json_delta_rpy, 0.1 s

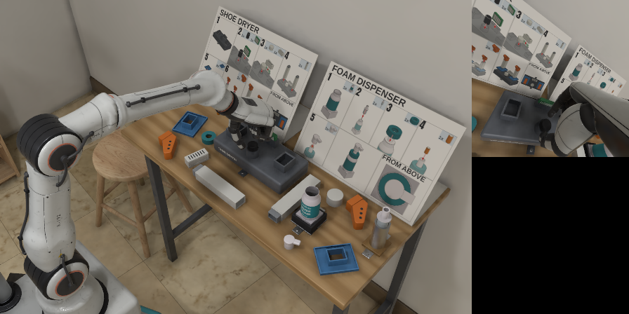R 689 -44 908, 0 0 -100, 94 -35 0, 23, tips 22 36 176, 22 98 178, 9 62 97, -14 59 85, -31 57 76. Base. Camera -96 -792 1966, 48 50 -72, 70 -72 -3

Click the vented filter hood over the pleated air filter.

{"arm": {"position": {"x": -6.5, "y": 8.5, "z": 9.8}, "rotation": {"roll": 0.2, "pitch": -0.2, "yaw": 0.5}, "middle": {"middle_x": 0.0, "middle_y": -0.3, "middle_z": 1.7}}}
